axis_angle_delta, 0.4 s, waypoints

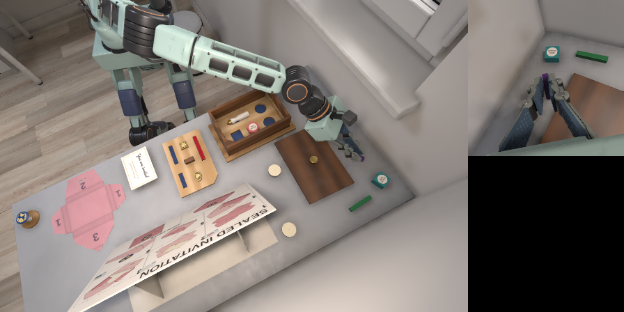R 552 680 65, 38 60 -70, 85 -53 1, 11. Base. Camera 810 380 748, -39 -5 -92, 10 99 -9

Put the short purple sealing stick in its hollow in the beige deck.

position: -0.2 -12.3 8.3; rotation: -0.09 -0.10 -0.99 9.9; gripper: 0.0
